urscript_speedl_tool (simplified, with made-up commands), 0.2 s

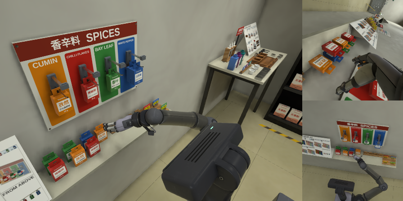R -138 563 589, -58 48 66, -75 1 -66, 81, tips 13 -8 104, 18 86 105, 3 86 105, -11 86 102. Base. Camera 1522, 3 58 81, 100 -4 0

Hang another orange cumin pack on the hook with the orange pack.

speedl(in_tool([0.116, 0.203, 0.034, 0.08, 0.00, 0.02]), a=5)
rq_move(0)
set_thumb([0.000, 0.000, 0.000])
set_index([0.000, 0.000, 0.000])
set_middle([0.000, 0.000, 0.000])
set_ring([0.000, 0.000, 0.000])
set_base([0.000, 0.000, 0.00])
